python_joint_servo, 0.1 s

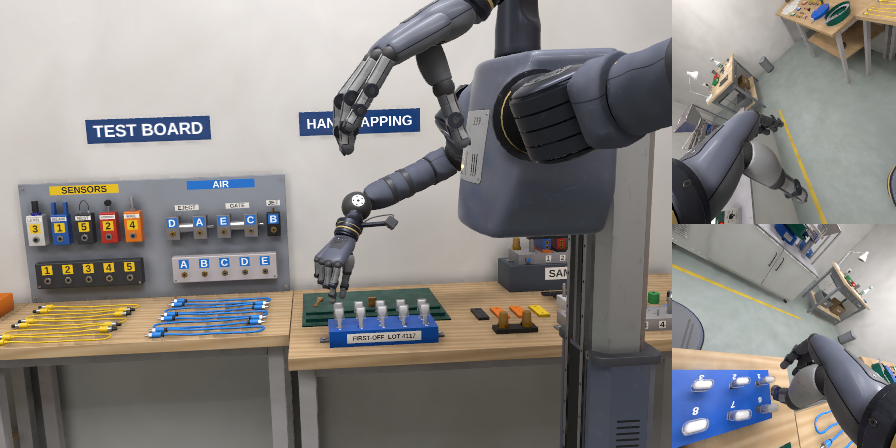R joints -49 69 20 116 99 -41 -63, 336 -363 111, 8 1 -100, 51 86 5, 17, tips 15 25 125, 15 69 126, 7 43 74, -10 40 66, -21 39 60. L joints 68 122 -30 139 112 -74 29, 292 366 485, 0 0 -100, -100 0 0, 96, tips 15 12 123, 21 -106 124, 4 -106 125, -13 -107 122, -28 -104 102. Torso joints 807. Base. Camera 390 985 505, -4 -99 -17, -100 5 -4
right.servo_j([-0.852, 1.212, 0.351, 2.017, 1.722, -0.719, -1.102])
right.gripper.move(0.017)
right.move_thumb(0.015, 0.025, 0.125)
right.move_index(0.015, 0.069, 0.126)
right.move_middle(0.007, 0.043, 0.074)
right.move_ring(-0.010, 0.040, 0.066)
right.move_little(-0.021, 0.039, 0.060)
left.servo_j([1.187, 2.126, -0.515, 2.424, 1.961, -1.285, 0.511])
left.gripper.move(0.096)
left.move_thumb(0.015, 0.012, 0.123)
left.move_index(0.021, -0.106, 0.124)
left.move_middle(0.004, -0.106, 0.125)
left.move_ring(-0.013, -0.107, 0.122)
left.move_little(-0.028, -0.104, 0.102)
torso.move(0.807)
base.move(0.000, 0.000, 0.000)

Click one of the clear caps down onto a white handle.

right.servo_j([-0.879, 1.205, 0.373, 2.045, 1.626, -0.681, -0.883])
right.move_thumb(0.015, 0.024, 0.125)
right.move_middle(0.007, 0.043, 0.073)
right.move_ring(-0.010, 0.041, 0.065)
right.move_little(-0.022, 0.040, 0.059)
left.servo_j([1.186, 2.126, -0.516, 2.424, 1.959, -1.285, 0.511])
